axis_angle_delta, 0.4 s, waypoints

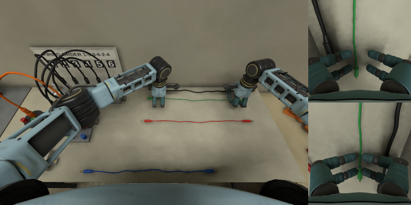R 505 -400 -2, 0 0 -100, 100 -3 0, 8, tips 19 -13 107, 19 11 106, -19 11 105, -19 -11 106. L 507 -22 -1, 0 1 -100, -100 2 0, 29, tips 19 23 109, 19 -22 109, -19 -23 109, -19 23 109. Base. Head 0 57. Camera 125 -2 572, 54 0 -84, 0 -100 0

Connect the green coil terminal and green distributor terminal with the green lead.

right position: 0.0 0.0 -0.8; rotation: 0.82 -0.57 0.08 0.5; gripper: 1.4; thumb: 0.0 -0.2 0.2; index: 0.0 0.4 0.3; middle: 0.0 0.4 0.3; ring: 0.0 -0.4 0.3
left position: 0.0 0.0 -0.8; rotation: -0.96 -0.28 0.07 0.6; gripper: 2.9; thumb: 0.0 0.0 0.0; index: 0.0 0.0 0.0; middle: 0.0 0.0 0.0; ring: 0.0 0.0 0.0
base: 0.0 0.0 0.0
head: -0.1 0.0
